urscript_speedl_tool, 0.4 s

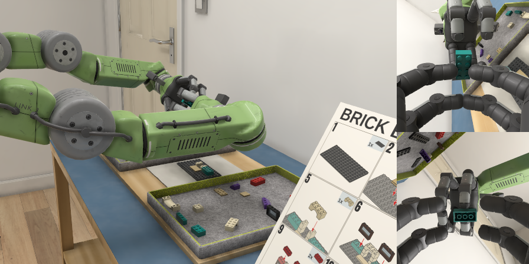R -17 271 1016, -42 12 90, -77 -57 -28, 35, tips 18 -26 130, 18 25 131, -18 25 131, -18 -25 131. L -7 271 1053, 47 12 -87, -55 82 -18, 10, tips 18 13 131, 18 -13 131, -18 -5 130, -18 7 129. Base. Camera 425, 0 31 95, 100 -1 0

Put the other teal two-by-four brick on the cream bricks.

speedl(in_tool([-0.001, -0.001, -0.012, 0.00, 0.00, 0.00]), a=5) # right
rq_move(186) # right
set_thumb([0.000, 0.000, 0.000]) # right
set_index([0.000, 0.000, 0.000]) # right
set_middle([0.000, 0.000, 0.000]) # right
set_ring([0.000, 0.000, 0.000]) # right
speedl(in_tool([0.000, -0.001, 0.001, 0.00, 0.00, 0.00]), a=5) # left
rq_move(255) # left
set_thumb([0.000, 0.000, 0.000]) # left
set_index([0.000, 0.000, 0.000]) # left
set_middle([0.000, 0.000, 0.000]) # left
set_ring([0.000, 0.000, 0.000]) # left
set_base([0.000, 0.000, 0.000])
